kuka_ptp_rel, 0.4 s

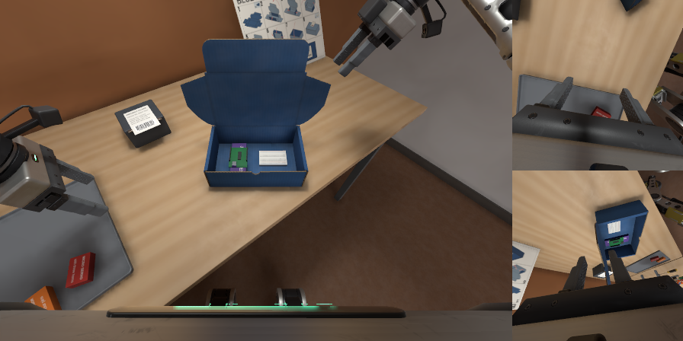R joints 81 35 -58 63 98 -97 -62, 561 -194 254, 0 50 -87, -100 0 0, 40. L joints 99 100 -104 136 90 -72 -13, 293 318 143, 16 -23 -96, -75 -66 3, 84. Torso joints 415. Base. Head 0 55. Camera 112 0 477, 57 0 -82, 0 -100 0

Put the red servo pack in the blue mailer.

R: PTP_REL {A1 -0.24, A2 -0.01, A3 -0.05, A4 -0.01, A5 -0.08, A6 0.21, A7 -0.13}
L: PTP_REL {A1 -0.48, A2 27.21, A3 -5.98, A4 0.12, A5 2.83, A6 -2.47, A7 -46.35}
SET_torso({t1 2.2})
